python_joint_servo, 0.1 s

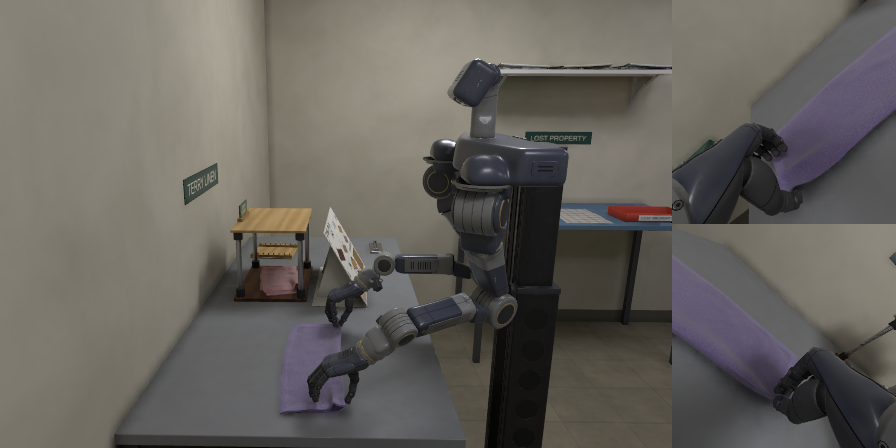R joints 28 -24 -26 111 -2 -42 -12, 399 -156 831, 17 0 -99, 98 7 17, 1, tips 13 34 125, 20 50 126, 5 51 126, -13 47 122, -28 49 109. L joints 58 -23 -28 110 21 -52 -47, 401 239 830, 17 0 -99, -98 7 -17, 58, tips 15 -10 124, 21 -83 125, 4 -83 125, -13 -83 122, -28 -85 109. Torso joints 650. Base. Camera 376 1294 1508, 2 -97 -24, -100 -2 0
right.servo_j([0.491, -0.421, -0.447, 1.932, -0.041, -0.741, -0.205])
right.gripper.move(0.001)
right.move_thumb(0.013, 0.034, 0.125)
right.move_index(0.020, 0.050, 0.126)
right.move_middle(0.005, 0.051, 0.126)
right.move_ring(-0.013, 0.047, 0.122)
right.move_little(-0.028, 0.049, 0.109)
left.servo_j([1.014, -0.406, -0.492, 1.914, 0.366, -0.913, -0.828])
left.gripper.move(0.058)
left.move_thumb(0.015, -0.010, 0.124)
left.move_index(0.021, -0.083, 0.125)
left.move_middle(0.004, -0.083, 0.125)
left.move_ring(-0.013, -0.083, 0.122)
left.move_little(-0.028, -0.085, 0.109)
torso.move(0.650)
base.move(0.000, 0.000, 0.000)

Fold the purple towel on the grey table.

right.gripper.move(0.000)
right.move_thumb(0.017, 0.056, 0.117)
right.move_index(0.019, 0.036, 0.120)
right.move_middle(0.005, 0.045, 0.123)
right.move_little(-0.028, 0.050, 0.109)
left.servo_j([1.013, -0.408, -0.486, 1.918, 0.370, -0.916, -0.832])
left.gripper.move(0.057)
left.move_thumb(0.015, -0.010, 0.125)
